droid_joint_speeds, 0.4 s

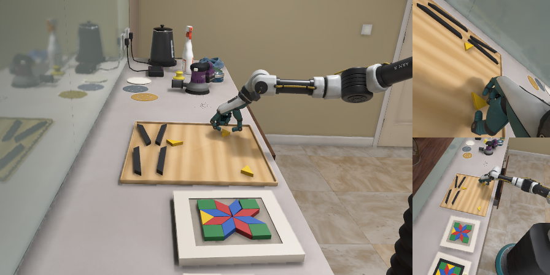R joints 16 56 59 54 -50 -3, 429 -693 16, 0 0 -100, 92 -39 0, 23, tips 17 20 106, 17 73 108, 6 43 74, -10 40 66, -22 39 59. Torso joints 447. Base. Camera 969 543 548, -32 -86 -38, -94 33 6

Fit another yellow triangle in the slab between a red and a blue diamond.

[0.02, -0.04, -0.05, -0.01, 0.03, -0.04, 0.76, 0.000, 0.000, 0.000, 0.000, 0.000, 0.000, 0.000, 0.000, 0.000, 0.000, 0.000, 0.000, 0.000, 0.000, 0.000, 0.000, 0.000, 0.000, 0.000]
